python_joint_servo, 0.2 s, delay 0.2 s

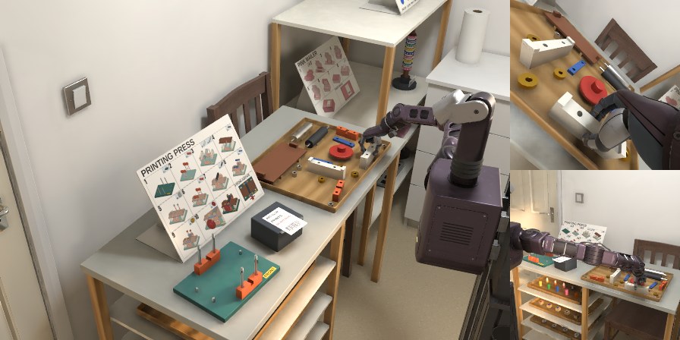R joints 109 99 -130 59 125 -40 -44, 322 -660 43, 1 0 -100, 98 -20 1, 24, tips 13 21 104, 20 57 106, 5 58 105, -8 33 55, -18 33 50. Torso joints 580. Base. Camera 171 1197 1153, 25 -80 -55, -95 -31 0
arm.servo_j([1.905, 1.724, -2.267, 1.038, 2.183, -0.694, -0.772])
arm.gripper.move(0.024)
arm.move_thumb(0.013, 0.021, 0.104)
arm.move_index(0.020, 0.057, 0.106)
arm.move_middle(0.005, 0.058, 0.105)
arm.move_ring(-0.008, 0.033, 0.055)
arm.move_little(-0.018, 0.033, 0.050)
torso.move(0.580)
base.move(0.000, 0.000, 0.000)

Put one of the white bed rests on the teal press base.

arm.servo_j([1.904, 1.726, -2.267, 1.039, 2.182, -0.693, -0.772])
arm.gripper.move(0.005)
arm.move_thumb(0.014, 0.038, 0.100)
arm.move_index(0.019, 0.046, 0.103)
arm.move_middle(0.005, 0.049, 0.102)
arm.move_ring(-0.008, 0.034, 0.053)
arm.move_little(-0.018, 0.033, 0.048)
